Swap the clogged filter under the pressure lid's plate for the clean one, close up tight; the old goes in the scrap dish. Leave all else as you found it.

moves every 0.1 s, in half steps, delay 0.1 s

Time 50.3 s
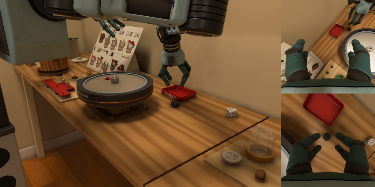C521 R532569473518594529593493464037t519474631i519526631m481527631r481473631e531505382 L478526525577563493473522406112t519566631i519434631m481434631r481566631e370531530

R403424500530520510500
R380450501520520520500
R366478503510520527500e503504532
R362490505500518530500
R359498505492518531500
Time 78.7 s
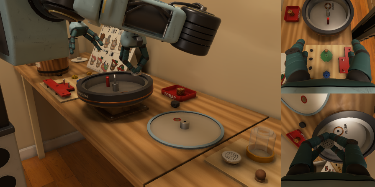C521 R489555461502600505405504470000t521497627i519509629m481513630r481484631e528515397 L439547524538575445418500443112t519566631i519434631m481434631r481566631e348518527

R473532500t498511494i500476485m500472484r500531483e493504522
R492524497
Rt498509495i500479488m500476487r500527486
Rt498505498i500484492m500481491r500522490
hold
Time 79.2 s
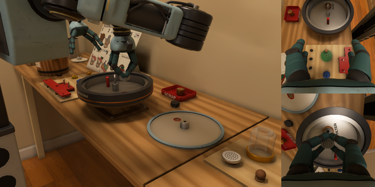C521 R484560462500600500406500467000t521497627i519509629m481513630r481484631e527516399 L439547524538574445418500443112t519566631i519434631m481434631r481566631e348518527

Rt498506497
hold
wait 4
R501500496
hold
hold
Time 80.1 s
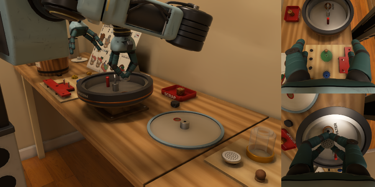C521 R484560462500600500406500467000t521496628i519509629m481514630r481483631e527516399 L439547524538574445418500443112t519566631i519434631m481434631r481566631e348518527

hold
hold
R498522496503500502500
R499546494506500502500
R499564492509500502500
R499568492509500502500i500482491m500479490r500524489
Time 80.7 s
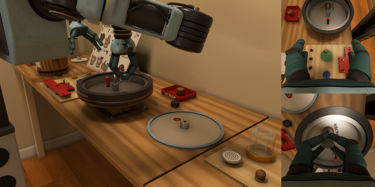C521 R484563462499600501406500467000t521496628i519509629m481514630r481483631e527517398 L439547525538574445418500443112t519566631i519434631m481434631r481566631e348518527

R498556493t498509495i500480488m500476487r500527486
R498544496t498511494i500477486m500474485r500530484
R500534497t498511493i500476485m500472484r500531483
R500528497t498506497i500483491m500480490r500523489
R500516497r500524489
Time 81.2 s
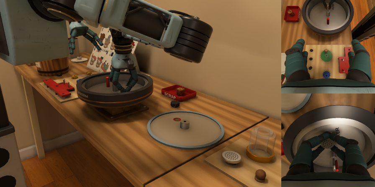C521 R484575461499600505406500467000t521497627i519508629m481513630r481484631e526522394 L439547524538574445418500443112t519566631i519434631m481434631r481566631e348518527

R501506496t498508496i500480489m500477488r500527487
Rt498511494i500477487m500474486r500530484
Ri500476486m500473485r500531483
hold
hold
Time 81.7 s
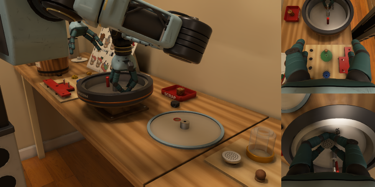C521 R484575461499600505406500467000t521497627i519508629m481513630r481483631e526522393 L439547524538574445418500443112t519566631i519434631m481434631r481566631e348518527

Rt499508495i500480488m500476487r500528486
Rt499496500i500494496m500490495r500514494
Rt499483503i500511501m500507500r500497499
Rt499478504i500517502m500513501r500491500
Rt499477505i500519504m500514502r500491501
R500500497t498487502i500513502m500510501r500492501
Rt498497501i500505501m500504501r500497501
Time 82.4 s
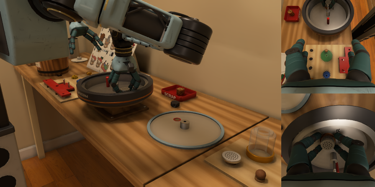C521 R484576461499600505406500467034t520474631i519524631m481525631r481475631e526522393 L440547525538574445418500443112t519566631i519434631m481434631r481566631e348518527

Rt499501500
Rt500502500i500499500m500499500r500501500
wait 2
R501476498503500500500
R506452499507498498500
R526428502518498493500
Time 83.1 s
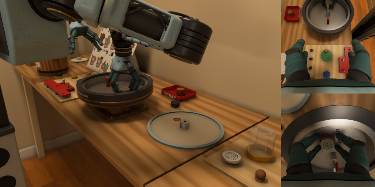C521 R484576461499600505406500467037t519473631i519526631m481526631r481474631e526522393 L439547524538574445418500443112t519566631i519434631m481434631r481566631e348518527

R550420502528494486500
R583436499535494476500
R609460491535492469500
R624482480528492466500
R633494469519494464500
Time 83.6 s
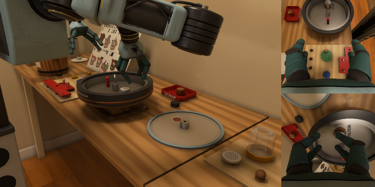C521 R496562462509597523408517465037t519473631i519526631m481526631r481474631e529515383 L439547524538574445418500443112t519566631i519434631m481434631r481566631e348518527

R632498456507494468500
R628500441497494470500
R617500422487494478500
R606504407481492486500
R586520394478492493500
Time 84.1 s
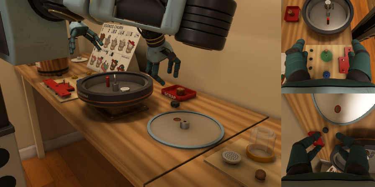C521 R523561453528591529416538462037t519473631i519526631m481526631r481474631e526508363 L439547524538574445418500443112t519566631i519434631m481434631r481566631e348518527

R566540390478492499500
R535570402483492500500
R509592420487492500500
R491592448493494500500
R487574471496496499500
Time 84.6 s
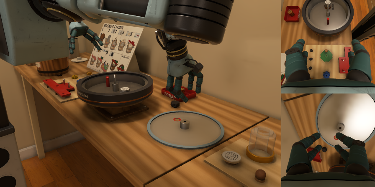C521 R536571432529594519419534452037t519473631i519526631m481526631r481474631e520503347 L439547524538574445418500443112t519566631i519434631m481434631r481566631e348518527

R488544486
R494522495
hold
hold
hold
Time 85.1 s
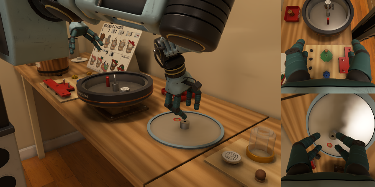C521 R534581429529594517420533449037t519473631i519526631m481526631r481474631e519505347 L440547524538574445418500443112t519566631i519434631m481434631r481566631e348518527

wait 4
R497498500
hold
hold
R498500499
hold
hold
R498504499498500503500t500506500i500495500m500495500r500506500
R498508499495500506500
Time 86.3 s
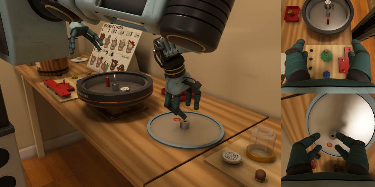C521 R534581429529594517420533450037t519473631i519526631m481526631r481474631e519505347 L440547524538574445418500443112t519566631i519434631m481434631r481566631e348518527

R500516500492500514500t500506500i500495500m500495500r500506500
R500522500489500519500t500506500i500495500m500495500r500506500e515506526
R502528501485500524500t500506500i500495500m500495500r500506500
R502530501484500525500t500506500i500495500m500495500r500506500
R502530501484500528500t500506500i500495500m500495500r500506500
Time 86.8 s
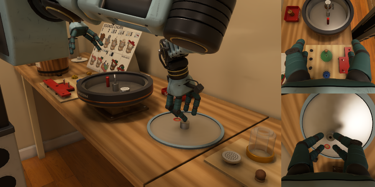C521 R534585429519597511418522448020t519483631i519519631m481519631r481483631e521506350 L440547524538574445418500443112t519566631i519434631m481434631r481566631e348519527

R500528500485500527500t500506500i500495500m500495500r500506500
R500526500487500520500t500506500i500495500m500495500r500506500
R500524500491500516500t500506500i500495500m500495500r500506500
R498522499494500508500t500506500i500495500m500495500r500506500
R498520499i500495500m500500499r500501500
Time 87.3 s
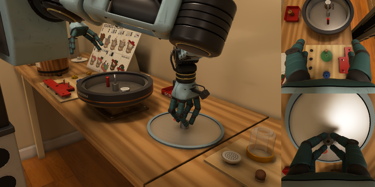C521 R534591429502600501416503446004t519492632i519512631m481512631r481491631e524510357 L440547524538574445418500443112t519566631i519434631m481434631r481566631e348519527

R500516497t499502499i500498499m500498499r500503499
Rt499504497i500494497m500493497r500508496
Rt499507496i500489495m500488496r500513494
Rt499508496i500487494m500486494r500515493
hold
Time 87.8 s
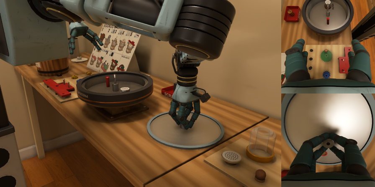C521 R534594429500600500415500447000t519497630i519509631m481510630r481492631e524511358 L439547524538574445418500443112t519566631i519434631m481434631r481566631e348519527

Rm500488495
R498492496
R498472496
R498446499
R498422499
R498402499
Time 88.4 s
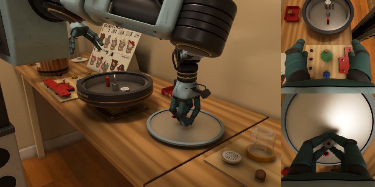C521 R534587429501600500415501447000t519497630i519509631m481507630r481495631e524508356 L440547524538574445418500443112t519566631i519434631m481434631r481566631e348519527

R498380499
R494366501
R491358506
R473368517499496502500
R448384536499490502500
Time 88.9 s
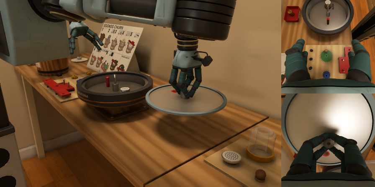C521 R532561430501600500416501446000t519497630i519509631m481507630r481495631e524502354 L440547524538574445418500443112t519566631i519434631m481434631r481566631e348519527

R423416557499486502500e528492560
R403450575500484500500e533504584
R391476584500482500500e533510604
R384492586500482500500e529516616
R384496586500480500500e522514625
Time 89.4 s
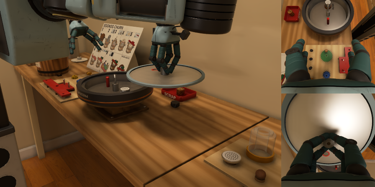C521 R514550444501600500422501437000t519497630i519509631m481507630r481495631e530502370 L440547524538575445418500443112t519566631i519434631m481434631r481566631e348518527

R384498586502480501500
R384498586502482501500
R384500586502482501500
R383498585502482501500
R384498586502480501500
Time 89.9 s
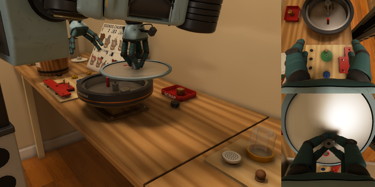C521 R493551461501600500430500428000t519497630i519509631m481507630r481495631e531505393 L440547524538575445418500443112t519566631i519434631m481434631r481566631e348519527

R396506577502482501500
R416520560502486501500
R444532538
R471538519502496501500
R491532506
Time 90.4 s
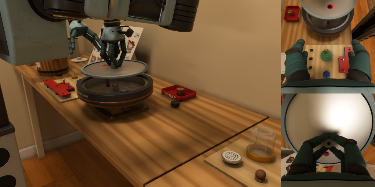C521 R475554475501600499438500421000t519497630i519509631m481507630r481495631e523507416 L439548525538574445418500443112t519566631i519434631m481434631r481566631e348518527

hold
R500506497
hold
hold
R498498499500506500500
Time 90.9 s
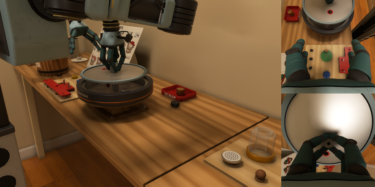C521 R474558475501600500439500421000t519497630i519509631m481507630r481495631e523509417 L439547524538574445418500443112t519566631i519434631m481434631r481566631e348519527

R500500500500512500500
R502502501500516500500
R503504500500518500500
R503512500500514500500
R501520498
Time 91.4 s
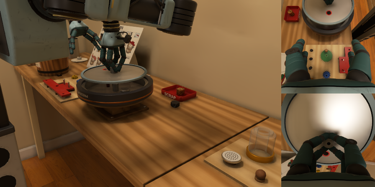C521 R474559476501600500431500428000t519497630i519509631m481507630r481495631e522510417 L439547525538574445418500443112t519566631i519434631m481434631r481566631e348519527

R501526498
R500526497
R500518497
hold
R500502497
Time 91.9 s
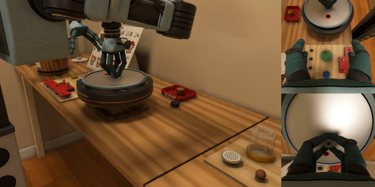C521 R474564476501600499430500428000t519497630i519509631m481507630r481495631e522512417 L439547525538574445418500443112t519566631i519434631m481434631r481566631e348519527

hold
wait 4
R501496496
hold
hold
hold
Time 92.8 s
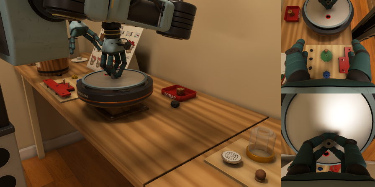C521 R474564476501600500430500428000t519497630i519509631m481507630r481495631e522512416 L439547524538574445418500443112t519566631i519434631m481434631r481566631e348519527

R500508497
R500518497
R498526496
R498526496
R500518497
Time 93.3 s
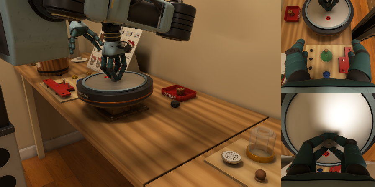C521 R474567476501600500430500428000t519497630i519509631m481507630r481495631e522513416 L439547525538574445418500443112t519566631i519434631m481434631r481566631e348519527

hold
hold
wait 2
R500502497t499503498i500492496m500494497r500508496
Rt499490501i500505499m500507500r500494499
Rt499479502i500520501m500521502r500477501
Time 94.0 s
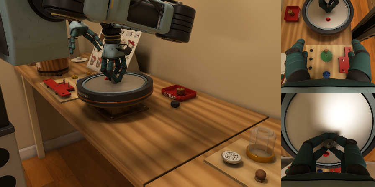C521 R474569476501600500430500428000t519495630i519509630m481508629r481494630e522514416 L439547524538574445418500443112t519566631i519434631m481434631r481566631e348519527

Rt500475502i500525501m500526502r500472501
Rt500475500i500521501m500524501r500476501
Rt500487499i500511500m500512500r500488500
Rt500495499
hold
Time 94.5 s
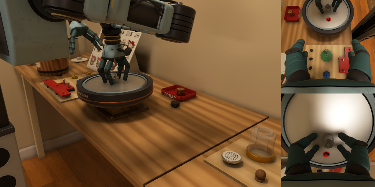C521 R474569476501600500430500428052t519466631i519533631m481534631r481467632e522514416 L439547524538574445418500443112t519566631i519434631m481434631r481566631e348519527

R500490497
R502470497503498500500
R505450496510492497500
R514436495521486495500
R525436493529478491500
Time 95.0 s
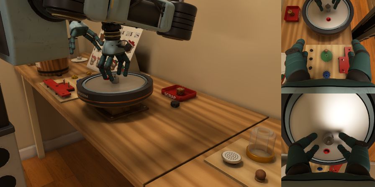C521 R475564476501600502432503427052t519466631i519534631m481534631r481466632e522513416 L439547525538574445418500443112t519566631i519434631m481434631r481566631e348519527

R542446491532474487500
R553460492532472484500
R562476491530470480500
R566488491527468477500
R567494490523468472500
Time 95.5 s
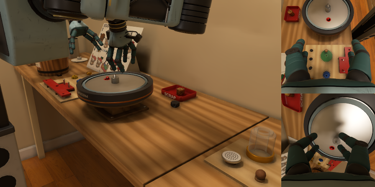C521 R484555475509596525448526419052t519466631i519534631m481534631r481466632e528507404 L439547524538574445418500443112t519566631i519434631m481434631r481566631e348519527

R569498491519466471500
R570498492514466471500
R572500493508466469500
R573500492504466468500
R575500493498464469500
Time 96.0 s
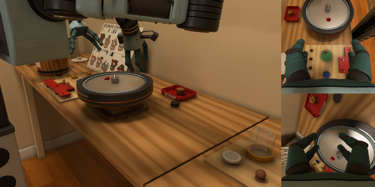C521 R501554474521589540480544413052t519466631i519534631m481534631r481466632e531504388 L439547524538574445418500443112t519566631i519434631m481434631r481566631e348519527

R575500493493464472500
R576500494487464473500
R576500494485464477500
R575506496482462477500e501478481
R576510494480462480500
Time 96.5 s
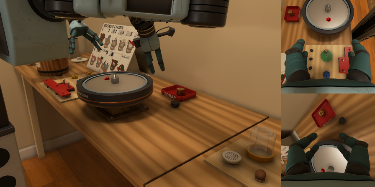C521 R515555474526588540508539408052t519466631i519534631m481534631r481466632e531502382 L439547524538574445418500443112t519566631i519434631m481434631r481566631e348519527

R574524495477460483500
R568538495478460486500
R558556496478460489500
R544570498479460492500
R530584497479460492500
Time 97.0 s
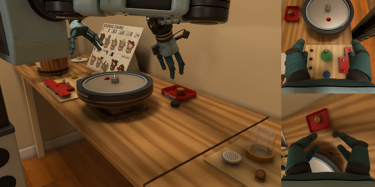C521 R530564473524592532541520411052t519466631i519534631m481534631r481466632e531501381 L440547524538574445418500443112t519566631i519434631m481434631r481566631e348518527

R514594498480460493500
R504592498483462493500
R500578497489470494500
R500556497494480495500
R500530497
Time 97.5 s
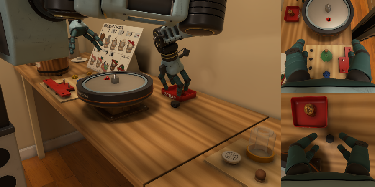C521 R532580473521594527561509421052t519466631i519534631m481534631r481466632e531505385 L440547524538574445418500443112t519566631i519434631m481434631r481566631e348518527

hold
R500502497
R500500497500500500500
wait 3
R500502500498500503500t500505500i500495500m500495500r500505500
R500508500494500505500
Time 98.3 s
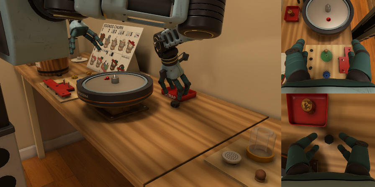C521 R532583473521594527563508423052t519466631i519534631m481534631r481466632e531507386 L439547524538574445418500443112t519566631i519434631m481434631r481566631e348518527

R500514500487500510500t500505500i500495500m500495500r500505500
R500520500482500514500t500505500i500495500m500495500r500506500
R500526500477500518500t500505500i500495500m500494500r500506500
R501530498474500518500t500505500i500495500m500494500r500506500
R500530500475500521500t500505500i500494500m500494500r500506500
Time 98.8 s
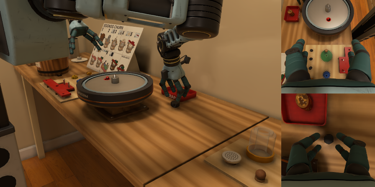C521 R532586473514597518563505422037t519474631i519527631m481527631r481474632e530508391 L439547524538574445418500443112t519566631i519434631m481434631r481566631e348518527

R500528500476500519500t500505500i500494500m500494500r500506500
R498524499481500516500t500505500i500494500m500494500r500506500
R498522499486500512500t500505500i500494500m500494500r500506500
R498520499t500505500i500494500m500494500r500506500
R500520497496500502500t500505500i500494500m500494500r500506500
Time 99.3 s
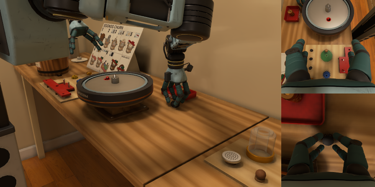C521 R532592473501600502563501422021t519481631i519519631m481519631r481482632e528510400 L439547524538574445418500443112t519566631i519434631m481434631r481566631e348518527

Rt500505500i500497500m500494500r500506500
Rt500503499i500494498m500494498r500507498
Rt500509496i500483493m500483493r500517492
Rt500516492i500474486m500474486r500526485
Rt500517492i500472485m500472485r500528484
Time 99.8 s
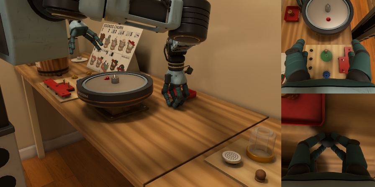C521 R532594473500600500563500422012t519486630i519514631m481514631r481487631e528512401 L439547524538574445418500443112t519566631i519434631m481434631r481566631e348518527

Rr500526485
R500492497i500474486m500474486
R500474497504498498500r500526485
R500450497508492493500e511470481
R498428496515482486500
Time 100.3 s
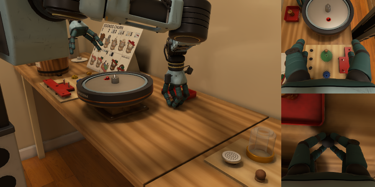C521 R532593473500600500563500422010t520487630i519513630m481512630r481488631e528511401 L439547524538574445418500443112t519566631i519434631m481434631r481566631e348518527

R496418495521476481500
R498418493525472476500
R498420496523470475500
R498422496522468474500
R495422496520468473500
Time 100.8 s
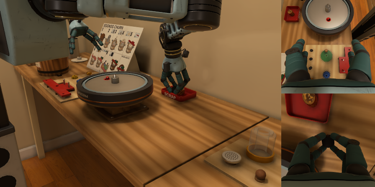C521 R532578473513598515574501433010t520487630i519513630m481512630r481488631e531503391 L439547524538574445418500443112t519566631i519434631m481434631r481566631e348518527

R492422497517466473500
R485424497515464473500
R475426497512464474500
R460432498509462477500
R441442499505460479500
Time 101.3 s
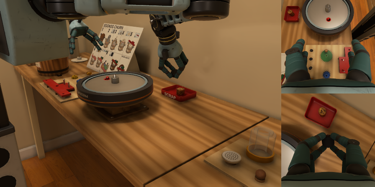C521 R530560473526591533589491455010t520487630i519513630m481512630r481488631e532496380 L439547524538574445418500443112t519566631i519434631m481434631r481566631e348518527

R427456501502456484500
R417470501498456486500e499482514
R413482503492454491500e501482526
R412492502486456495500e500480540
R413496503481456499500e500484547
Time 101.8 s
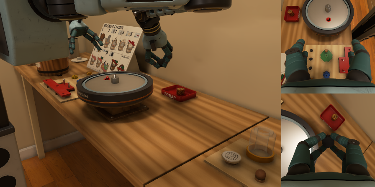C521 R516553473525588541596481481010t520487630i519513630m481512630r481488631e532493381 L439547524538574445418500443112t519566631i519434631m481434631r481566631e348519527

R416500503479458502500
R418498504475460504500
R420498503474462505500t498515493i501474486m501475486r501526485
R420498503470464507500i501474486m501475486r501526485
R423498503468466509500i501474486m501475486r501526485
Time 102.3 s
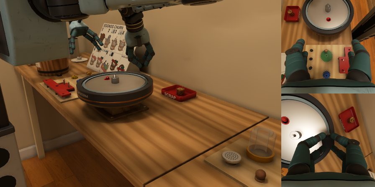C521 R498553474514594532597481514010t520487630i519513630m481512630r481488631e531490392 L439547524538574445418500443112t519566631i519434631m481434631r481566631e348519527

R422498505467468508500i501474485m501474485r501526485
R422498505467468508500i501474485m501474485r501526485
R422502505467470508500i501474486m501474486r501526486
R423510503467472508500i501474486m501475486r501526486
R440522500474480505500i501474486m501475486r501526485
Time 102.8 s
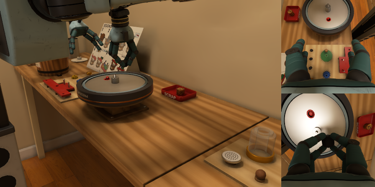C521 R481553475503600509591494541010t519487630i519513630m481512630r481488631e526489413 L439547524538574445418500443112t519566631i519434631m481434631r481566631e348519527

R463532500485488504500i501474486m501475486r501526485
R484530498i502474486m502475486r502526486
R497520498i502474486m502475486r502526486
Ri502474486m502475485r502526485
R500504497i502474486m502474485r502526485
